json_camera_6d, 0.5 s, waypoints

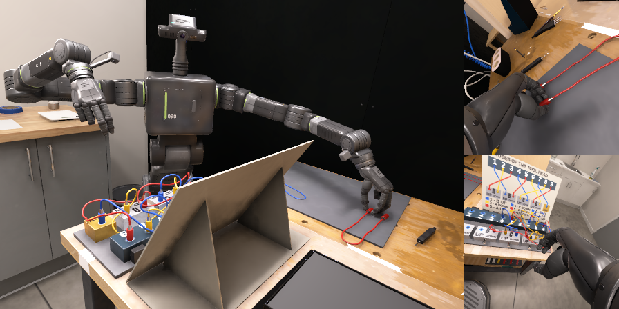R -347 -74 773, 14 89 43, 49 32 -81, 28, tips 15 26 124, 24 68 125, 6 68 125, -10 40 66, -21 39 60. L 446 175 898, -9 94 32, -67 -29 68, 11, tips 15 -32 125, 24 -58 126, 7 -58 126, -10 -41 66, -22 -39 59. Base. Camera 1292, 8 -95 -32
{"right": {"position": [-0.347, -0.074, 0.773], "rotation": [0.860, -0.323, 0.395, 0.492, 0.315, -0.812], "gripper": 0.028, "thumb": [0.015, 0.026, 0.124], "index": [0.024, 0.068, 0.125], "middle": [0.006, 0.068, 0.125], "ring": [-0.010, 0.040, 0.066], "little": [-0.021, 0.039, 0.060]}, "left": {"position": [0.446, 0.175, 0.898], "rotation": [-0.733, 0.155, -0.663, -0.675, -0.291, 0.678], "gripper": 0.011, "thumb": [0.015, -0.032, 0.125], "index": [0.024, -0.058, 0.126], "middle": [0.007, -0.058, 0.126], "ring": [-0.010, -0.041, 0.066], "little": [-0.022, -0.039, 0.059]}, "base": [0.000, 0.000, 0.000]}

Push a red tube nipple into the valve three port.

{"right": {"position": [-0.346, -0.074, 0.773], "rotation": [0.860, -0.323, 0.395, 0.491, 0.315, -0.812], "gripper": 0.028, "thumb": [0.015, 0.026, 0.124], "index": [0.023, 0.068, 0.125], "middle": [0.006, 0.068, 0.125], "ring": [-0.010, 0.040, 0.067], "little": [-0.021, 0.039, 0.060]}, "left": {"position": [0.438, 0.093, 0.886], "rotation": [-0.762, 0.195, -0.617, -0.646, -0.288, 0.707], "gripper": 0.000, "thumb": [0.016, -0.045, 0.121], "index": [0.023, -0.051, 0.123], "middle": [0.005, -0.051, 0.123], "ring": [-0.010, -0.041, 0.061], "little": [-0.020, -0.040, 0.056]}, "base": [0.000, 0.000, 0.000]}
